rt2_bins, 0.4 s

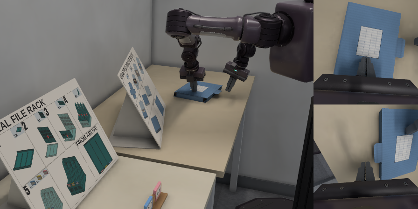R 434 16 42, 26 15 -95, 83 47 30, 2. L 518 159 40, 21 -35 -91, -82 -56 3, 1. Base. Camera -880 1313 650, 77 -52 -36, -55 -84 3

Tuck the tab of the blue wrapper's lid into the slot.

0 148 142 126 123 136 128 140 128 128 128 128 128 128 242 128 128 128
